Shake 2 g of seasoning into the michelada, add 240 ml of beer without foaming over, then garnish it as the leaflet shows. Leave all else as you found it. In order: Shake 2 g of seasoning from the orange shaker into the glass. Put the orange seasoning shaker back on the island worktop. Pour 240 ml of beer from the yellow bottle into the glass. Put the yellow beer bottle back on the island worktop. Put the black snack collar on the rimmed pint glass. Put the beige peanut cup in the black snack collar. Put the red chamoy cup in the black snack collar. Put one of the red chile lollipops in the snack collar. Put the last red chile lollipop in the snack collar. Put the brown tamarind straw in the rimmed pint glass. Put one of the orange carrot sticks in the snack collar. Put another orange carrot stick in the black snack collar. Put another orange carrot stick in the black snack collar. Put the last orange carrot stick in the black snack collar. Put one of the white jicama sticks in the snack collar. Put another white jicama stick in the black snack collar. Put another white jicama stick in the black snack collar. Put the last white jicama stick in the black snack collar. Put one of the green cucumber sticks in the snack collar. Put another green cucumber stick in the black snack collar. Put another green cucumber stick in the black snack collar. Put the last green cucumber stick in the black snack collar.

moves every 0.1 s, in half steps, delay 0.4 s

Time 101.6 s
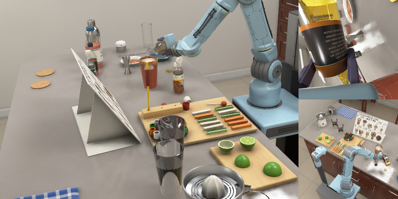C526 R506648688437534570522594474060e595573646

hold
hold
hold
hold
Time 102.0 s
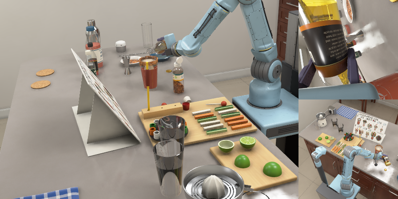C526 R506648688437534570522594474060e595573646

hold
hold
hold
hold
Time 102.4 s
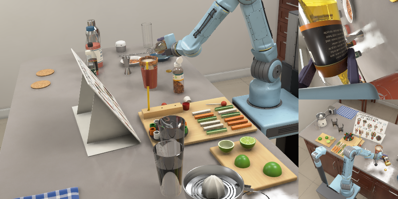C526 R506648688437534570522594474060e595573646

hold
hold
hold
hold
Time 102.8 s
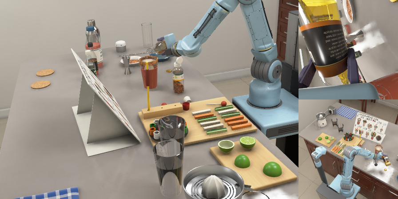C526 R506648688437534570522594474060e595573646

hold
hold
hold
hold
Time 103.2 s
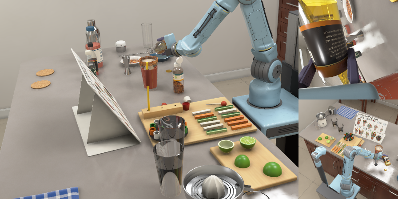C526 R506648688437534570522594474060e595573646

hold
hold
hold
hold
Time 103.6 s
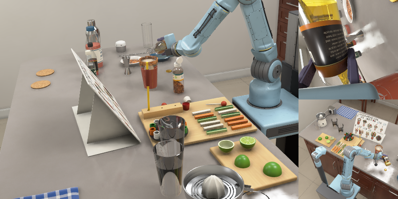C526 R506648688437534570522594474060e595573646

hold
hold
hold
hold
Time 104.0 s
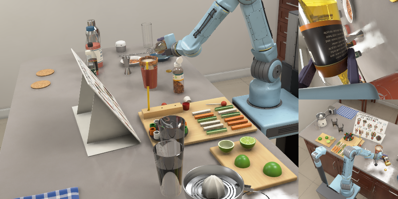C526 R506648688437534570522594474060e595573646

hold
hold
hold
hold
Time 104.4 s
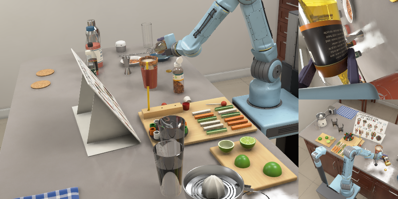C526 R506648688437534570522594474060e595573646

hold
hold
hold
hold
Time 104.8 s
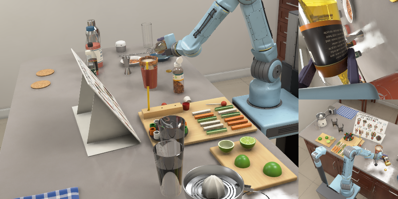C526 R506648688437534570522594474060e595573646

hold
hold
hold
hold
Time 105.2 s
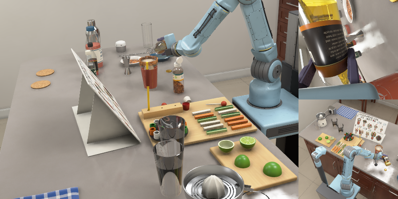C526 R506648688437534570522594474060e595573646

hold
hold
hold
hold
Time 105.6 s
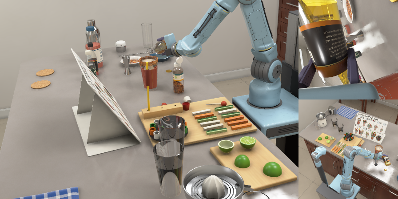C526 R506648688437534570522594474060e595573646

hold
hold
hold
hold
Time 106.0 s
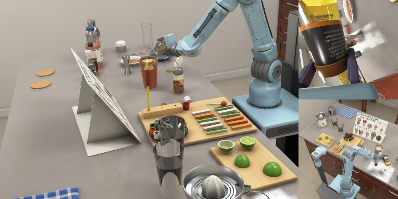C526 R506648688437534570522594474060e595573646

hold
hold
hold
hold
